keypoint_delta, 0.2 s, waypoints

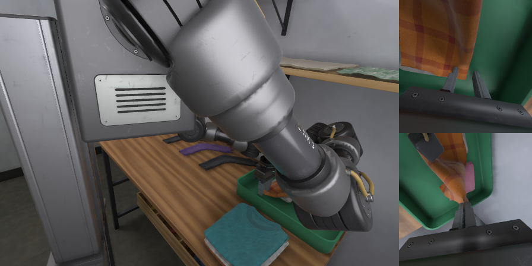R 442 430 572, 46 88 14, 70 -45 55, 2. L 299 566 702, 5 100 1, -79 4 -61, 34. Base. Camera 585, 2 41 91, 100 -5 0

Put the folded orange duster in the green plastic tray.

R500501500504497503498501498 L497503499513500509500498499 B500500501
